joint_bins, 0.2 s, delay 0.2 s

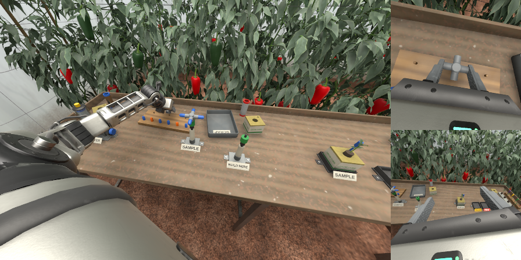R joints 36 75 43 143 -82 94 19, 296 -289 491, 93 24 -29, 33 -88 35, 110. L joints 23 58 -20 84 -137 57 27, 546 499 64, 60 19 -78, 29 -96 0, 54. Torso joints 462. Base. Head 32 44. Camera 110 44 489, 61 39 -69, 54 -84 0

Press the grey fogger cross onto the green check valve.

128 128 128 128 128 128 128 255 151 124 123 129 145 144 101 101 128 128 128 128 128 128
